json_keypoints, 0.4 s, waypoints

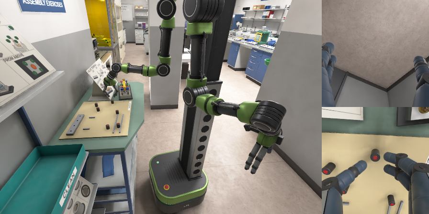R 488 -338 82, 1 0 -100, -100 5 -1, 27, tips 0 -23 146, 12 22 147, -12 21 146. L -59 576 169, -4 6 -100, -95 -33 2, 126, tips 0 75 145, 12 -74 147, -12 -74 147. Base. Camera 447 871 649, -26 -82 -51, -96 29 2
{"right": {"points": [486.7, -338.6, 201.9, 511.3, -339.5, 82.1, 464.1, -336.9, 81.8], "thumb": [0.0, -22.9, 145.5], "index": [11.5, 21.9, 146.5], "middle": [-11.5, 21.1, 146.1]}, "left": {"points": [-53.9, 569.4, 289.0, -128.2, 552.7, 170.9, 9.9, 600.2, 167.7], "thumb": [0.0, 75.2, 145.4], "index": [11.5, -74.1, 146.5], "middle": [-11.5, -74.1, 146.5]}, "base": [0.0, 0.0, 0.000]}

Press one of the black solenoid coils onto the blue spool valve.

{"right": {"points": [489.4, -332.7, 189.9, 514.1, -333.5, 70.1, 466.8, -331.0, 69.7], "thumb": [0.0, -22.8, 145.5], "index": [11.5, 22.2, 146.6], "middle": [-11.5, 21.4, 146.2]}, "left": {"points": [-54.0, 569.3, 288.9, -128.2, 552.7, 170.8, 9.9, 600.3, 167.7]}}
